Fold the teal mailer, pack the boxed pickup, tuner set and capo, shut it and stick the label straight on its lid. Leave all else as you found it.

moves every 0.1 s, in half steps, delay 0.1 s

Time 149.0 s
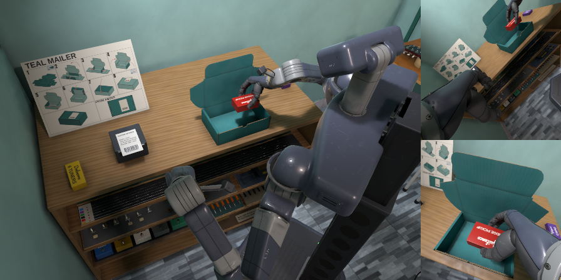C548 R539718490458588478463505593050t515513624i524577625m507578625r490543555l478542551e625708522 L489701374499600509515509402059t515490624i524416625m507416625r490460567l479462559e523710307

R414512453500494502500e398488495
R448508470500496500500
R485500492
hold
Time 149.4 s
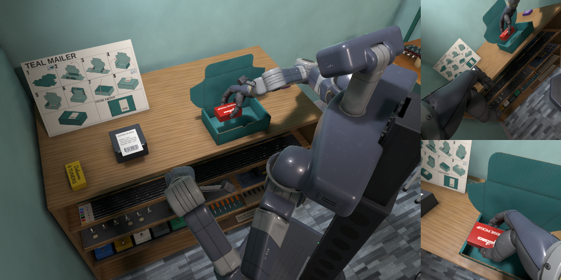C548 R524720481460588477459506591050t515513624i524577625m507578625r490543555l478542551e603705522 L489701374499600509515509402059t515490624i524416625m507416625r490460567l479462559e524710307

R506498503500500502500
hold
R502498500
R502504500
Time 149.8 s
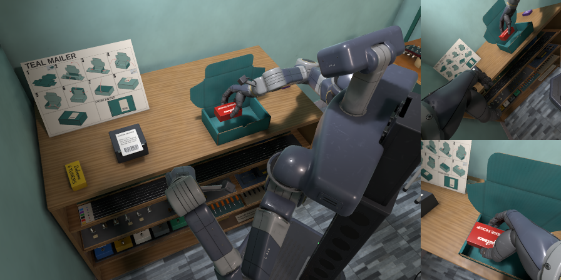C548 R524720482459588476459505591050t515513624i524577625m507578625r490543555l478542551e604706522 L490700374498600509515509402059t515490624i524416625m507416625r490460567l479462559e524710307

R503534505
R503566507e536536491
R503576505e538538487
R504572503e534534487
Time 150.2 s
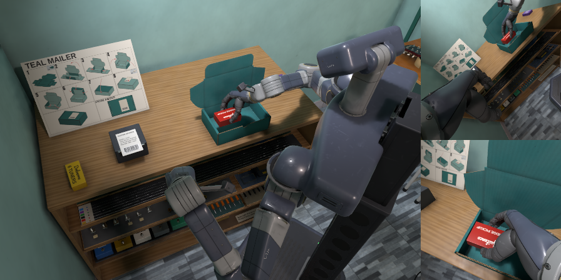C548 R524730482459588476459505591050t515513624i524577625m507578625r490543555l478542551e608710521 L490701374499600509515509402059t515490624i524416625m507416625r490460567l479462559e524710307

R504558501e526526488
R504544501e518520488
R504532501e513514492
R502526500e509510495
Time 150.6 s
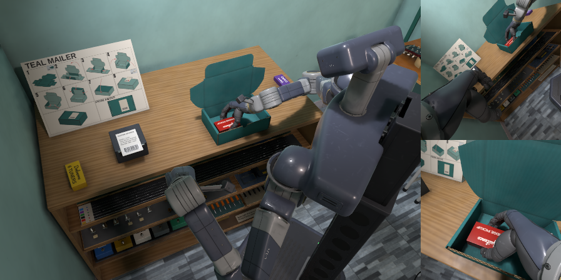C548 R524743483459588476459505591050t515513624i524577625m507578625r490543555l478542551e614716518 L490701374499600509515509402059t515490624i524416625m507416625r490460567l479462559e524710307

R502514500e503504496
hold
Rt500521497i500490499m499490498
hold
R502500500t500516498i500493499m499492498
Rt500505500i499498500m500497500
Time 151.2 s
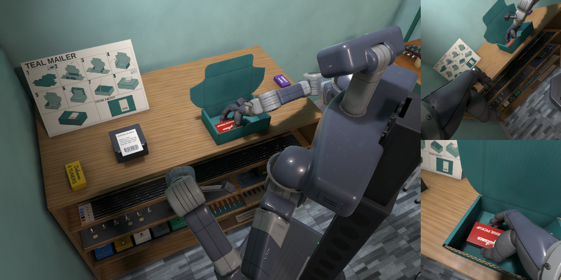C548 R524745483459588477459505591051t515511625i524578626m506578626r490543555l478542551e616718518 L490701374499600509515509402059t515490624i524416625m507416625r490460567l479462559e523710307

Rt500499500i499501500m500501500
Rt500498500i500502500m500502500
Rt500497500i500503500m500503500
Rt500497500i500504500m500504500
Rt500496500i500506500m500506500r500499504l501498504
Rt500499500l500499503
Rr500498508l501498505
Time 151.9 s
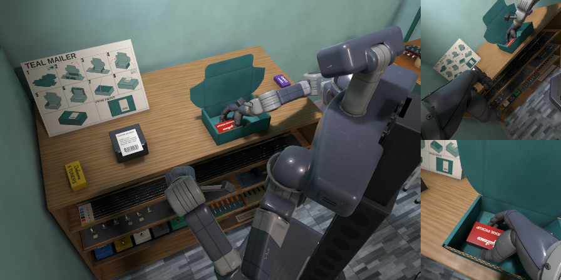C548 R524745483459588476459505591061t515507625i524583626m506583626r490542556l478541551e616718518 L490701374499600509515509402059t515490624i524416625m507416625r490460567l479462559e523710307

Rl500499503
Rr500499505
Rr499500506l500500502
R502498500r499500507
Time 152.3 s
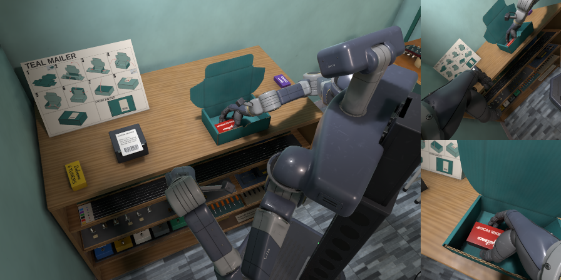C548 R524745483459588477459505591063t515507624i524585625m506586626r490540564l478539556e615718518 L490701374499600509515509402059t515490624i524416625m507416625r490460567l479462559e523710307

R502486500r500501506l501500502
R502466500l501500502
R502438500r500501498e474472510
R502416498l500500501e463460517
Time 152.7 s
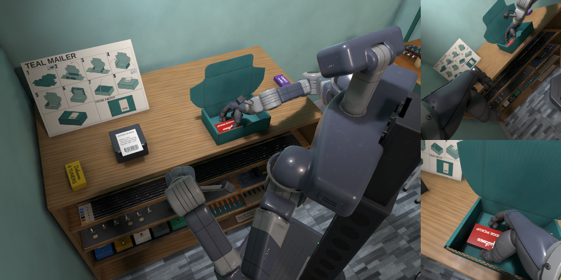C548 R524742483459588476459505591063t515507624i524585625m506586626r490540571l479539559e614717518 L489701374499600509515509402059t515490624i524416625m507416625r490460567l479462559e523710307

R502404498r500500497e457454516
R502408498r500500498e460452514
R502442500e473468506
Rr500500498
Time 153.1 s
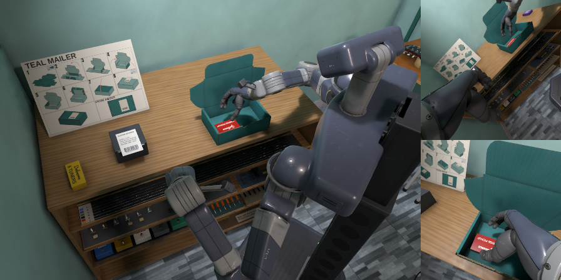C548 R524722483459588477459505591063t515507624i524585625m506586626r490541568l479539560e606707522 L489700374499600509515509402059t515490624i524416625m507416625r490460567l479462559e523710307

hold
R502500500
hold
hold
R494498497507488497500t500494500i500507500m500506500
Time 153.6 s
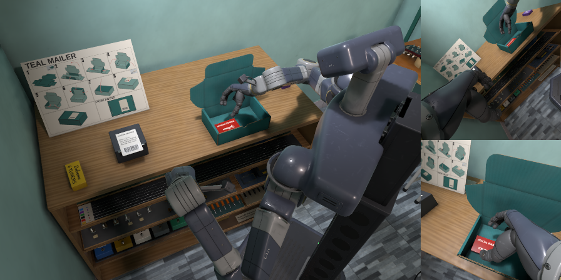C548 R524720483459588477459505591063t515507624i524585625m506586626r490541566l479539560e605706522 L490700374499600509515509402059t515490624i524416625m507416625r490460567l479462559e524710307

R487498494513474492500
R483498491516470488500
R485498492516470490500
R485498492516470490500
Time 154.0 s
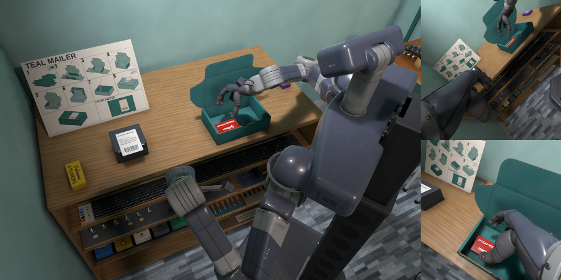C548 R522720482468592478446501584074t515502625i524592626m506591626r490541566l479539560e603702523 L490700374499600509515509402059t515490624i524416625m507416625r490460567l479462559e524710307

R485496492516470490500e489470506
R485496492516470490500
R485498492516470490500
R485498492514470490500
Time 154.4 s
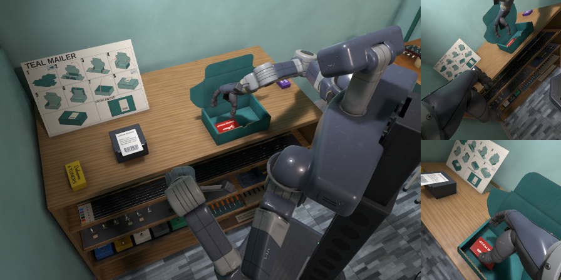C548 R519720480478596483430497571075t515502625i524592626m506592626r490541566l479539560e600697524 L489700374499600509515509402059t515490624i524416625m507416625r490460567l479462559e524710307

R485498492514470490500
R485498492516470490500
R485498492516470490500
R487498492516470490500e484474500
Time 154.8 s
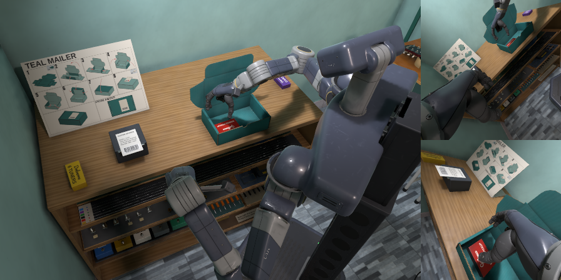C548 R515720478491599492413496550075t515502624i524592626m506592626r490541566l479539560e596692524 L489701374499600509515509402059t515490624i524416625m507416625r490460567l479462559e524710307

R487498490513472492500
R493496495509482495500
hold
hold
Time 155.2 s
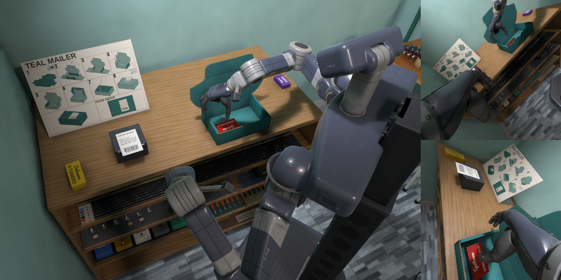C548 R512719477498600501405498532075t515502624i524592626m506592626r490541566l479539560e592688523 L489701374499600509515509402059t515490624i524416625m507416625r490460567l479462559e523710307

hold
hold
hold
R504502501
hold
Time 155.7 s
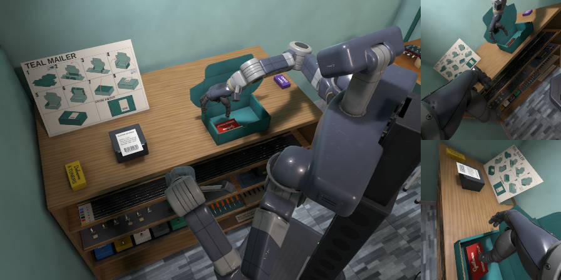C548 R512719477498600501405498531075t515502625i524592626m506592626r490541566l479539560e592688523 L489701374499600509515509402059t515490624i524416625m507416625r490460567l479462559e523710307

hold
hold
B501503500
B503510500
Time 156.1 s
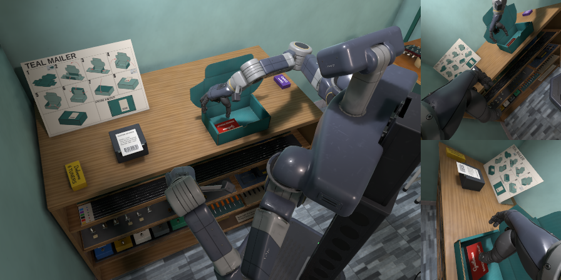C548 R512720477498600501405498531075t515502624i524592626m506592626r490541566l479539560e593688523 L489700374499600509515509402059t515490624i524416625m507416625r490460567l479462559e523710307

R500498498 B507520499
B511531498
B514540498
B517547498
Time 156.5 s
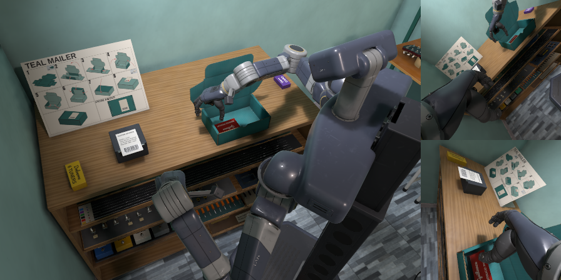C548 R504719472498600500405498532075t515502624i524592626m506592626r490541566l479539560e586688518 L481700369498600508515508401059t515490624i524416625m507416625r490460567l479462559e516710302

B519553498
B520558498
B521560498
B522560498
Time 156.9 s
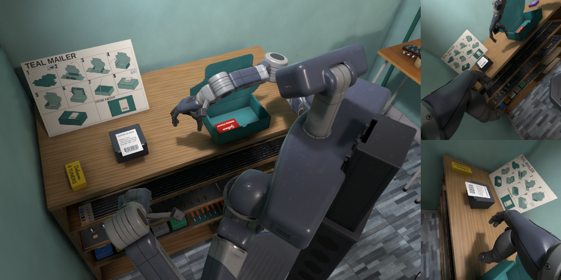C548 R483719457498600501405498532075t515502624i524592626m506592626r490541566l479539560e566688504 L459700355499600508514509401059t515490624i524416625m507416625r490460567l479462559e495710289

B521559497
B519556497
B518550498
B516543499
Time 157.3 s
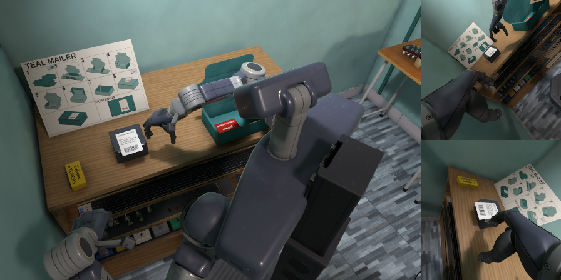C548 R460720442498600501406498533075t515502624i524592626m506592626r490541566l479539560e544688489 L436701340499600509513509401059t515490624i524416625m507416625r490460567l479462559e471710274

B512535499
B508525499
B505514499
hold
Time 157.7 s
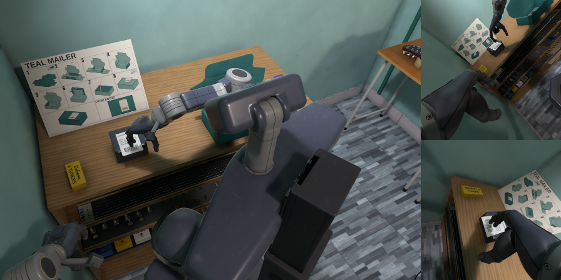C548 R448719435498600501406498533075t515502624i524592626m506592626r490541566l479539560e531688480 L423701332499600509513509401059t515490624i524416625m507416625r490460567l479462559e457710265

hold
hold
hold
hold
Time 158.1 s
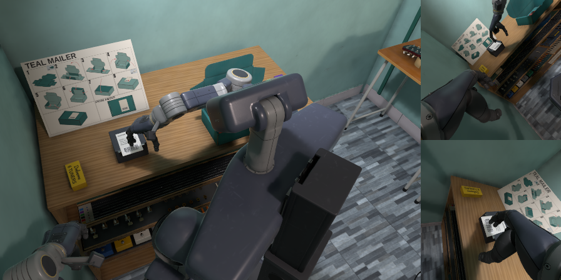C548 R449719435498600501406498534075t515502624i524592626m506592626r490541566l479539560e530688479 L424700333498600508513509401059t515490624i524416625m507416625r490460567l479462559e456710264

R466502487508488499500 L500500498
R433504476516474500500
R421504472518470501500
R419504472518470501500e438482471
